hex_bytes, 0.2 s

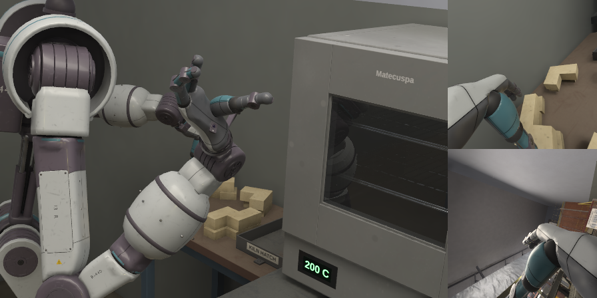R 18 232 1071, 50 -56 -67, -86 -43 -28, 119, tips 21 -14 152, 30 130 154, 6 130 155. L -31 730 2030, 6 100 5, -89 8 -44, 115, tips 21 10 153, 30 -125 154, 6 -125 154. Base. Camera 1642, 1 31 95, 100 -3 0

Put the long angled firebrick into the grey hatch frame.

80080080080080080000080080080080080080080080080081683483380D85551809B800800800800800800800800800800800800
